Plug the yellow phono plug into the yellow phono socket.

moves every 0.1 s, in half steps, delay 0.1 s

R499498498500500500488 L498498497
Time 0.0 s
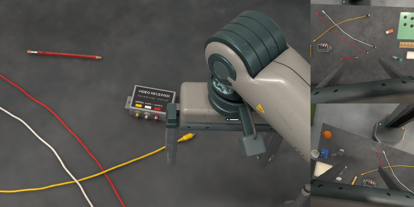C558 R529678337500600500400500501128e579630271 L420663418500600500400500502128e369610351

R496502505500506500500
R495506515500516500475e496500518
R488520539500530500500e490490535
R484538569500544500476
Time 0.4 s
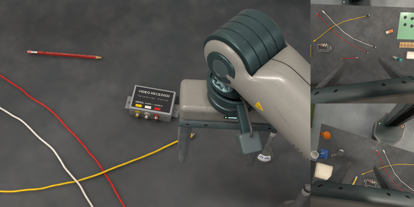C558 R528680339500600500400500509090e578630273 L420663418500600500400500502128e369610351

R479556592500554500500e475480577
R476570603502558499475e472488588
R476580603502558499500e469496591
R476588599503560501490e469512591
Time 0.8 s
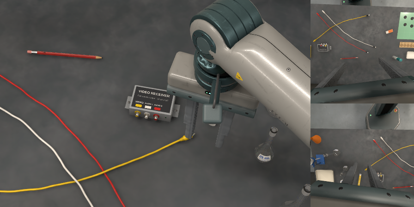C558 R525691356500600499408501540040e573627287 L420663419500600500400500502128e369610351

R478596591503560501500e471520586
R480604583504560500500e470526581
R483612572504560500500e471526574
R486618556503560501500e475534565
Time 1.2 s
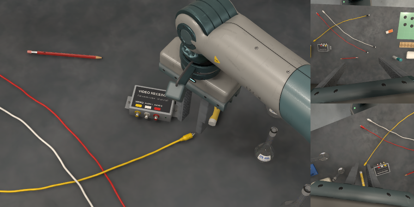C558 R522708370500600499428501569030e568630301 L420663418500600500400500502128e369610351

R489614541503556501500e485550550
R493602525503552501500e491556537
R495576512503540501500e495542524
R498548504502526499500
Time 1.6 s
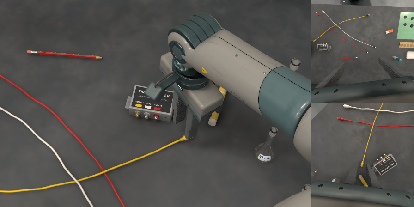C558 R520726376500600499452501588030e566637308 L420663419500600500400500501128e369610351

R498522501
R497508499 L495498496
hold
hold
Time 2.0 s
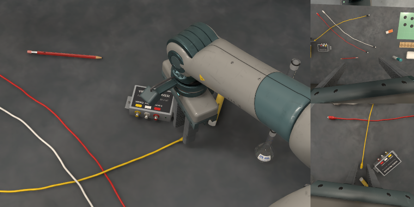C558 R520729376500600500456500590030e566638309 L420663418500600500400500502128e369610351

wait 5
R498496497
R497494495
hold
hold
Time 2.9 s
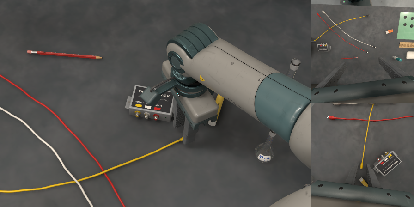C558 R520729376500600500456500590030e566638308 L420663418500600500400500502128e369610351

hold
R499498498
R499506498
R499514498
R499528498
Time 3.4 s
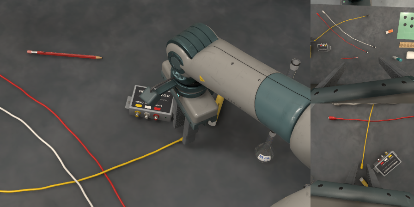C558 R520729376500600500456500590030e566639308 L420663418500600500400500502128e369610351

R500536500
R500532500
R499520498
hold
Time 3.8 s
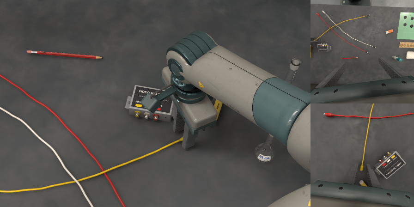C558 R520735376500600499456501590030e566641310 L420663418500600500400500502128e369610351

R498500497
hold
R499498498502500499490
hold
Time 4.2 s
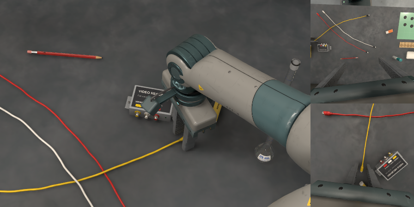C558 R520736376500600500456500590028e566641309 L420663418500600500400500502128e369610351

hold
hold
R497498499500500500480
hold
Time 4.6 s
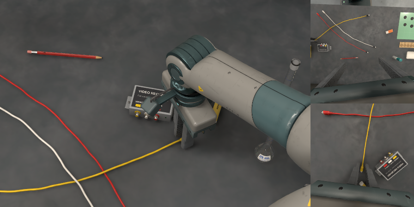C558 R520736376500600500456500590009e566641309 L420663418500600500400500501128e369610351

hold
hold
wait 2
R494490497500488500500
R486482496500474500500
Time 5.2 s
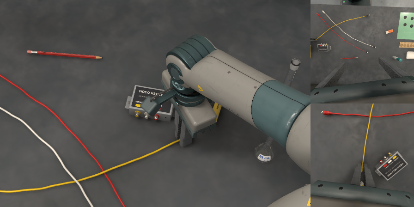C558 R520736376500600500455500589009e566641309 L420663418500600500400500502128e369610351

R463476496500454500500
R437476494500440500500
R415480496500432500500e467484544
R407488498500428500500e459484553
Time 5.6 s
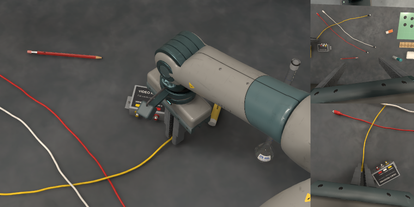C558 R512732376500600500430500572009e563640313 L420663418500600500400500502128e369610351

R409494501500428500500e457488554
R415500505501428502500e458494552
R433502511501432502500
R451504514500440500500
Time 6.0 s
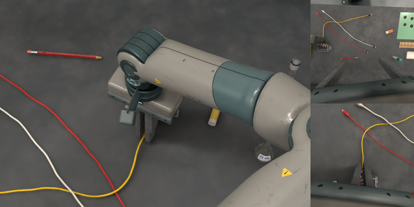C558 R498732377500600500407500537009e557638321 L420663418500600500400500502128e369610351

R471502514500460500500
R485500511500478500500
hold
hold
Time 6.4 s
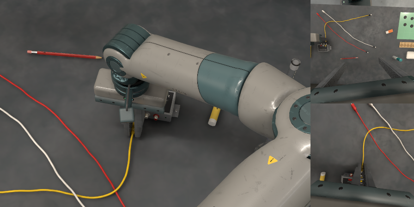C558 R494733379500600500402500519009e554638324 L420663418500600500400500502128e369610351

hold
R499498498
hold
hold
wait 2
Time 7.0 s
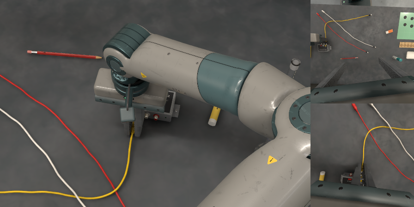C558 R494733379500600500402500519009e554638324 L420663418500600500400500501128e369610351

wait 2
R498498501
R499498503502500499500
R499498505
R499498507
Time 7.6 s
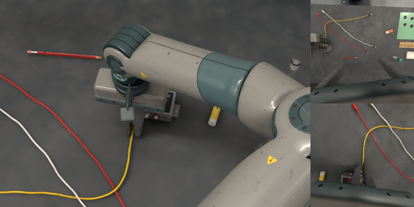C558 R495733380500600501402500519009e554638325 L420663418500600500400500502128e369610351

R500498509
R501498511
R501498511
R500498512
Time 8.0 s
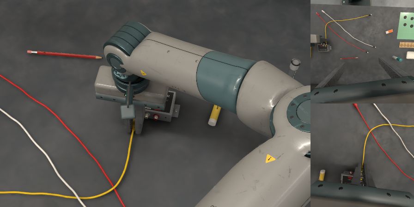C558 R495733381500600501402500519009e553639325 L420663418500600500400500502128e369610351

R500498512
R501498513
R503498517
R504498519
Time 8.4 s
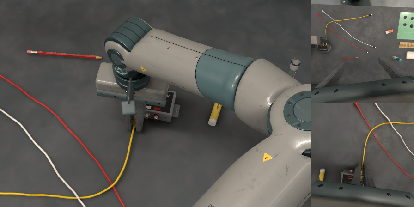C558 R495733383500600500402500519009e552639326 L420663418500600500400500502128e369610351

R503498521
R504498523
hold
R501498511
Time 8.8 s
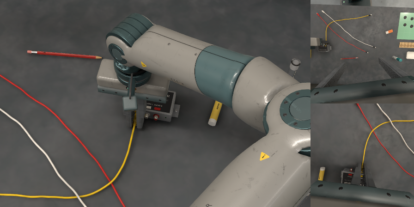C558 R495733384500600499402500519009e551639327 L420663418500600500400500502128e369610351

R499498507
R499498503
R500498500
hold
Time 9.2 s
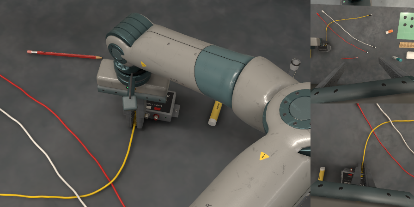C558 R495733384500600499402500519009e552639327 L420663418500600500400500501128e370611351

hold
R498498501
hold
hold
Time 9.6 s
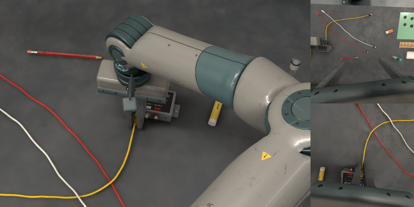C558 R495733384500600500402500519009e552639326 L420663418500600500400500501128e369610351

R499498498
R498498497
hold
R497496495
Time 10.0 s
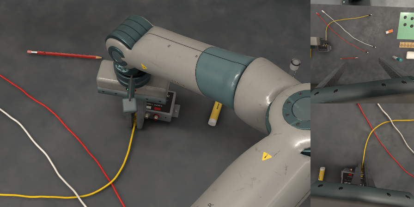C558 R495733384500600501402500519009e553639326 L420663418500600500400500502128e369610351

hold
hold
R498496497500500500521
R498494497500500500527
R498486497
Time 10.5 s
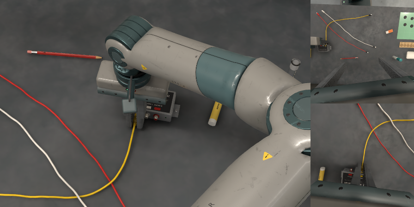C558 R495733384500600501402500519036e553639326 L420663418500600500400500502128e369610351

R496470493500500500504
R496440484e501470490
R494410473e507456480
R492400470e506452478
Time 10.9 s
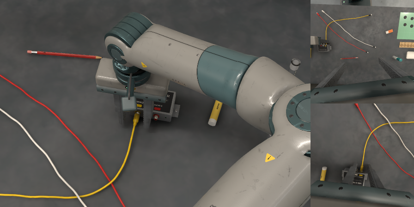C558 R495727383500600501402500519040e554635324 L420664419500600500400500502128e369610351

R492408470
R494434478
R497460486
R498480492
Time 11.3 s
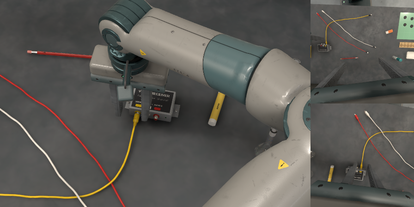C558 R494713378500600501402500519040e555629320 L420663418500600500400500501128e369610351

hold
hold
hold
hold
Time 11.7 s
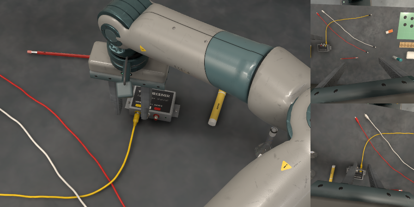C558 R494712378500600501402500519040e555629320 L420663418500600500400500502128e369610351

hold
hold
hold
hold
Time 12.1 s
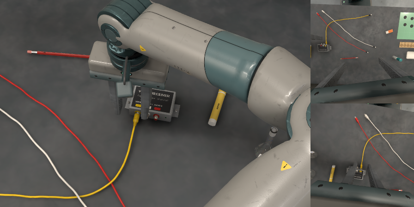C558 R494712378500600501402500519040e555629320 L420663418500600500400500502128e369610351

hold
hold
hold
hold
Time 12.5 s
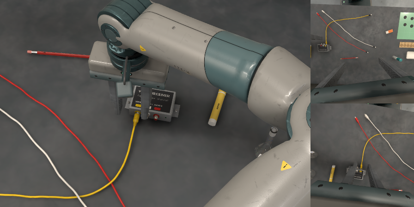C558 R494712378500600501402500519040e555629320 L420663418500600500400500502128e369610351

done
